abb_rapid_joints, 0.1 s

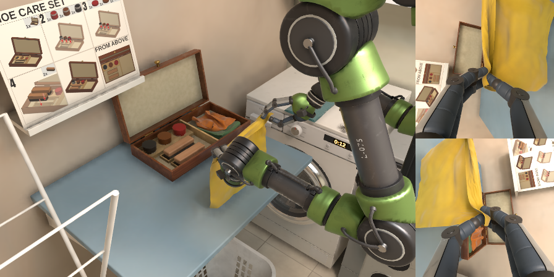R joints 6 -34 133 27 -81 -33, 389 -121 1128, 78 53 -33, 39 0 92, 0, tips 0 -3 143, 12 1 147, -12 1 146. L joints 1 -36 130 24 -74 -29, 387 113 1104, 80 -50 -34, -39 0 -92, 0, tips 0 8 145, 12 -3 148, -12 -4 147. Torso joints 839. Base. Camera -179 808 1815, 53 -61 -59, -75 -66 -1
T_ROB_R: MoveAbsJ [6.5,-34.4,133.4,26.6,-80.6,-33.3], vmax, fine, tool0;
T_ROB_R: g_MoveTo 0.0;
T_ROB_R: Set_thumb [0.0,-2.7,143.0];
T_ROB_R: Set_index [11.5,0.6,146.7];
T_ROB_R: Set_middle [-11.5,1.1,146.0];
T_ROB_L: MoveAbsJ [1.2,-35.6,130.4,23.9,-73.8,-28.6], vmax, fine, tool0;
T_ROB_L: g_MoveTo 0.0;
T_ROB_L: Set_thumb [0.0,7.7,145.5];
T_ROB_L: Set_index [11.5,-2.9,147.8];
T_ROB_L: Set_middle [-11.5,-4.1,146.7];
Set_torso [838.8];
Set_base [0.0,0.0,0.0];

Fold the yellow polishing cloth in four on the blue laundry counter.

T_ROB_R: MoveAbsJ [5.6,-29.0,129.7,25.9,-84.3,-30.5], vmax, fine, tool0;
T_ROB_R: Set_thumb [0.0,22.5,126.0];
T_ROB_R: Set_index [11.5,-23.5,131.4];
T_ROB_R: Set_middle [-11.5,-21.4,132.1];
T_ROB_L: MoveAbsJ [1.2,-30.1,127.0,23.4,-78.7,-26.4], vmax, fine, tool0;
T_ROB_L: Set_thumb [0.0,-11.0,136.0];
T_ROB_L: Set_index [11.5,13.1,139.6];
T_ROB_L: Set_middle [-11.5,9.8,139.8];
